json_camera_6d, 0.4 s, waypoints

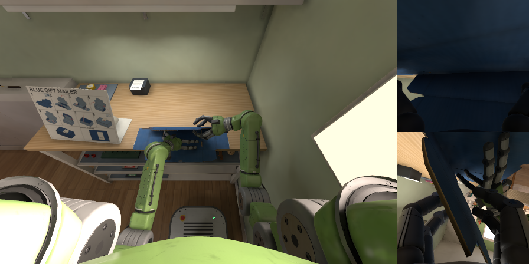R -5 -17 670, -86 12 50, -6 94 -33, 28, tips 18 -21 146, 18 23 147, -18 23 146, -18 -23 147. L -102 36 780, 28 -20 94, -93 -30 21, 126, tips 18 101 127, 18 -102 129, -18 -102 128, -18 102 129. Base. Head 0 55. Camera 1533, 0 -57 -82
{"right": {"position": [-0.005, -0.017, 0.670], "rotation": [0.506, 0.314, 0.803, -0.063, 0.942, -0.329], "gripper": 0.028, "thumb": [0.018, -0.021, 0.146], "index": [0.018, 0.023, 0.147], "middle": [-0.018, 0.023, 0.146], "ring": [-0.018, -0.023, 0.147]}, "left": {"position": [-0.102, 0.036, 0.780], "rotation": [-0.239, 0.932, 0.272, -0.930, -0.301, 0.212], "gripper": 0.126, "thumb": [0.018, 0.101, 0.127], "index": [0.018, -0.102, 0.129], "middle": [-0.018, -0.102, 0.128], "ring": [-0.018, 0.102, 0.129]}, "base": [0.000, 0.000, 0.000], "head": [0.000, 0.962]}

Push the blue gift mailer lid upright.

{"right": {"position": [-0.002, -0.078, 0.683], "rotation": [0.380, 0.564, 0.733, -0.046, 0.803, -0.594], "gripper": 0.028, "thumb": [0.018, -0.022, 0.146], "index": [0.018, 0.023, 0.147], "middle": [-0.018, 0.023, 0.147], "ring": [-0.018, -0.023, 0.147]}, "left": {"position": [-0.103, 0.043, 0.793], "rotation": [-0.270, 0.953, 0.136, -0.933, -0.294, 0.208], "gripper": 0.126, "thumb": [0.021, 0.099, 0.128], "index": [0.018, -0.094, 0.134], "middle": [-0.018, -0.103, 0.128], "ring": [-0.018, 0.102, 0.129]}, "base": [0.000, 0.000, 0.000], "head": [-0.001, 0.962]}
